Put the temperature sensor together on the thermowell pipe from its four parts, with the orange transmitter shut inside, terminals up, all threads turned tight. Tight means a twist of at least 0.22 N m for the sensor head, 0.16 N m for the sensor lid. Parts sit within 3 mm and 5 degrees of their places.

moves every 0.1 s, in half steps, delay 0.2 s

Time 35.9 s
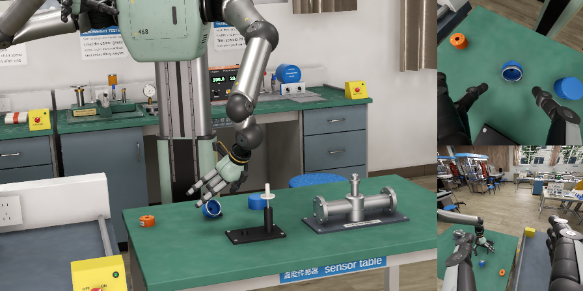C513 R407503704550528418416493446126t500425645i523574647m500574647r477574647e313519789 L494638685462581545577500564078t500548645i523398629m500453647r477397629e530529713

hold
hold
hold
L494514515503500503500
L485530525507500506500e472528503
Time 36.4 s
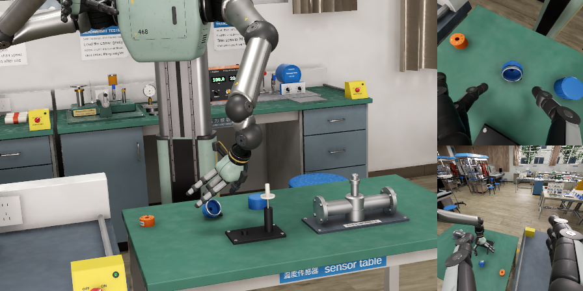C513 R407503704550528418416494446126t500425645i523574647m500574647r477574647e313519789 L494638685462581545577500564078t500548645i523398629m500453647r477397629e530529713

L479540534510500509500e463540507
L477542533510500509500e458546509
L479538532509500506500
L486526523505500505500
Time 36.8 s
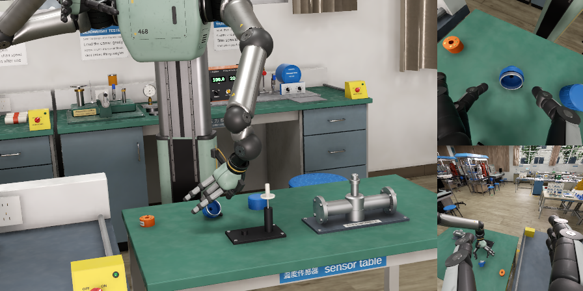C513 R407503704550528418416494446126t500425645i523574647m500574647r477574647e313519789 L490645691458576550577500564078t500548645i523398629m500453647r477397629e526534714

L491520518503500505500
L494516515503500503500
L495508511
hold
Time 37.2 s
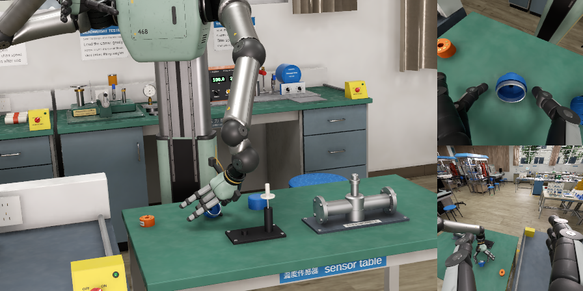C513 R407503704550528418416494446126t500425645i523574647m500574647r477574647e313519789 L487652695456572553577500564078t500548645i523398629m500453647r477397629e519542716

hold
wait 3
L503498503
hold
hold
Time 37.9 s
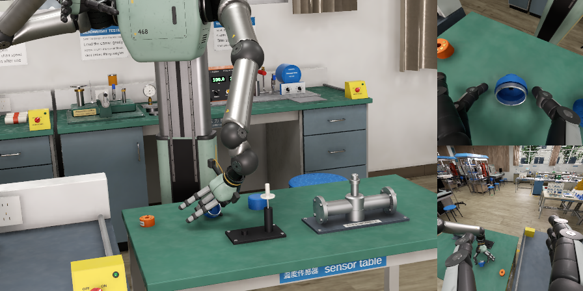C513 R407503704550528418416494446126t500425645i523574647m500574647r477574647e313519789 L487652696456572553577500564078t500548645i523398629m500453647r477397629e519543717

hold
L501498504502498501500t500497500m500503500
L501498504502496499500t500495500m500504500
L501498504500500500500t500496500m500504500
Lt500497500m500505500
